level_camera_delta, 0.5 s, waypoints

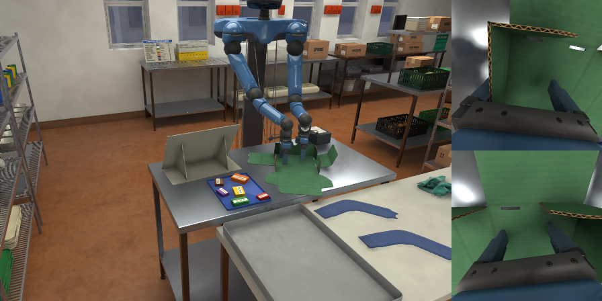R 365 912 1835, 0 100 0, -6 0 100, 82. L 482 903 1879, -1 100 -6, -10 -6 -99, 94. Base. Camera 927, 1 42 91, 100 -2 0

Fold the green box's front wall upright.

R498514503500500500501 L501526497511500499499 B500500500
